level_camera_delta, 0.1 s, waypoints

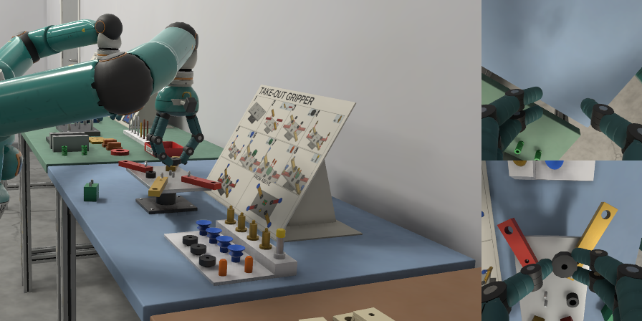R -122 236 1230, -1 100 1, -87 0 -48, 19, tips 0 -18 144, 12 19 146, -12 18 146. L -353 212 1671, -1 100 0, -57 0 -82, 41, tips 0 30 145, 12 -29 146, -12 -29 146. Base. Camera 1217, 1 19 98, 100 -5 0

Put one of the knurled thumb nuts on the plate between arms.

R494499532500480499485t500511496i500491497m500493498 L501500499500500500499t500500500i500500500m500501500 B501500500
